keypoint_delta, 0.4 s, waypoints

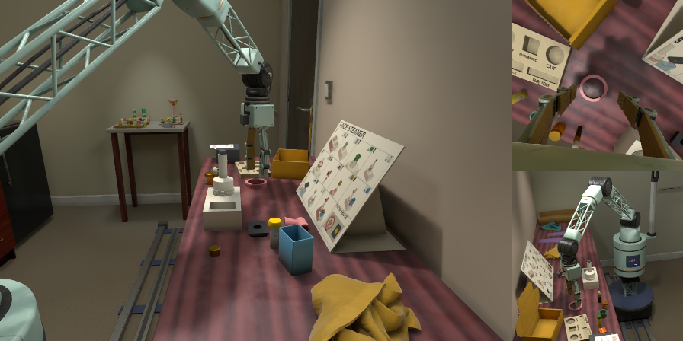R 4 348 1170, 0 100 -2, 42 -1 -91, 106. Base. Camera 423, 0 29 96, 100 0 0

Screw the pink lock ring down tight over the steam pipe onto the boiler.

R497518510501497504501501504 B500500500
